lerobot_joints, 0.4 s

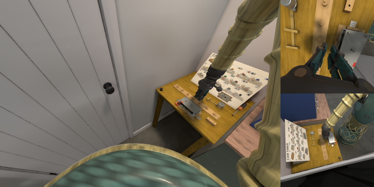R joints 142 -4 -17 112 23 -35 114, 676 -341 889, -2 0 -100, -59 81 1, 15. Torso joints 563. Camera 130 14 1413, 69 12 -72, 17 -98 0
{"j1.pos": 142.1, "j2.pos": -3.6, "j3.pos": -16.8, "j4.pos": 112.0, "j5.pos": 22.6, "j6.pos": -34.8, "j7.pos": 113.7, "grip.pos": 13, "t1.pos": 563.3}

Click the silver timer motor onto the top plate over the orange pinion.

{"j1.pos": 141.7, "j2.pos": 6.9, "j3.pos": -19.3, "j4.pos": 108.2, "j5.pos": 11.4, "j6.pos": -34.3, "j7.pos": 97.8, "grip.pos": 46, "t1.pos": 563.6}
